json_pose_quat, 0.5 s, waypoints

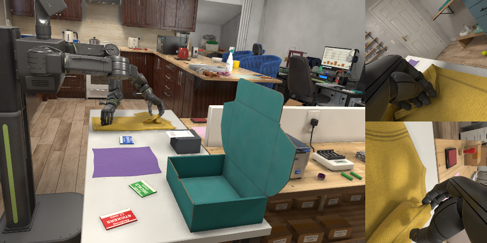R 598 5 844, 0 -56 -83, 94 29 -19, 42, tips 12 13 105, 17 67 105, 3 67 105, -11 66 102, -24 68 92. L 318 -18 794, -15 -40 -90, 30 85 -43, 0, tips 11 -58 96, 18 -38 103, 4 -33 101, -10 -38 102, -23 -39 91. Base. Camera 296 -1446 1302, 29 90 -31, 96 -27 9
{"right": {"position": [0.598, 0.005, 0.844], "rotation": [0.170, 0.546, 0.784, -0.242], "gripper": 0.042, "thumb": [0.012, 0.013, 0.105], "index": [0.017, 0.067, 0.105], "middle": [0.003, 0.067, 0.105], "ring": [-0.011, 0.066, 0.102], "little": [-0.024, 0.068, 0.092]}, "left": {"position": [0.318, -0.018, 0.794], "rotation": [0.039, -0.167, -0.961, 0.215], "gripper": 0.000, "thumb": [0.011, -0.058, 0.096], "index": [0.018, -0.038, 0.103], "middle": [0.004, -0.033, 0.101], "ring": [-0.010, -0.038, 0.102], "little": [-0.023, -0.039, 0.091]}, "base": [0.000, 0.000, 0.000]}

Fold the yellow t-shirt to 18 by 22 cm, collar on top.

{"right": {"position": [0.593, 0.014, 0.868], "rotation": [0.145, 0.566, 0.787, -0.196], "gripper": 0.041, "index": [0.017, 0.067, 0.106], "ring": [-0.010, 0.066, 0.102]}, "left": {"position": [0.318, -0.018, 0.793], "thumb": [0.019, -0.079, 0.079], "index": [0.015, -0.020, 0.092], "middle": [0.004, -0.028, 0.098]}}
